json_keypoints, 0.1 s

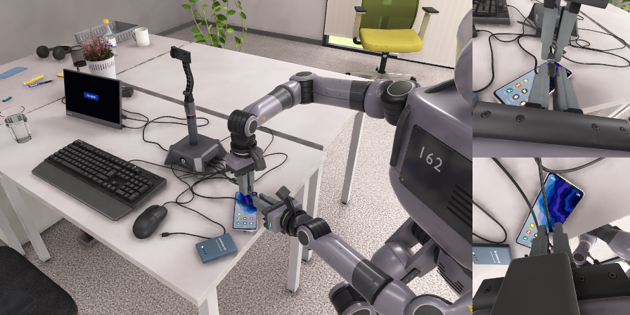R 424 -365 74, -2 4 -100, -95 -31 1, 11. L 405 -307 69, 26 -94 -22, -96 -27 0, 12. Camera 692 398 752, -25 -78 -58, -95 33 -3
{"right": {"points": [425.7, -369.7, 193.8, 438.3, -360.7, 73.8, 409.0, -370.2, 74.0]}, "left": {"points": [374.0, -194.2, 95.4, 389.4, -311.3, 68.7, 420.7, -302.7, 68.6]}}

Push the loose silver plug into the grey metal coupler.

{"right": {"points": [426.0, -368.1, 194.3, 433.2, -359.5, 74.4, 414.2, -365.8, 74.5]}, "left": {"points": [373.9, -193.9, 95.6, 395.2, -309.4, 68.9, 414.5, -304.1, 68.9]}}
